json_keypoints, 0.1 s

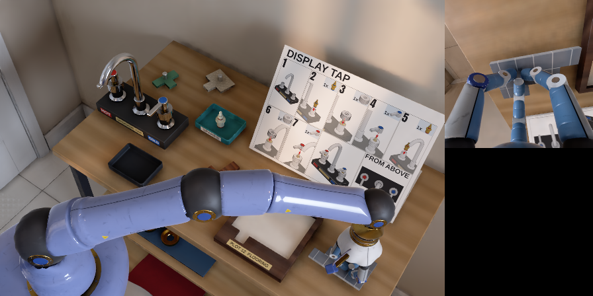R 413 -525 60, 0 0 -100, 74 68 0, 8, tips 0 -12 145, 10 6 146, -11 7 145. Base. Camera -199 -572 1212, 51 32 -79, 53 -85 0
{"arm": {"points": [413.4, -524.3, 179.5, 402.5, -534.1, 59.6, 423.4, -515.0, 59.5], "thumb": [0.0, -12.2, 145.5], "index": [9.7, 6.0, 145.5], "middle": [-10.9, 6.9, 145.3]}, "base": [0.0, 0.0, 0.000]}

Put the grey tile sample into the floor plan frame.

{"arm": {"points": [415.3, -514.7, 191.4, 401.9, -524.0, 71.3, 428.9, -505.4, 71.4], "thumb": [0.0, 8.5, 132.7], "index": [-15.4, -9.1, 125.5], "middle": [14.4, -8.4, 125.9]}, "base": [0.2, -0.2, 0.000]}
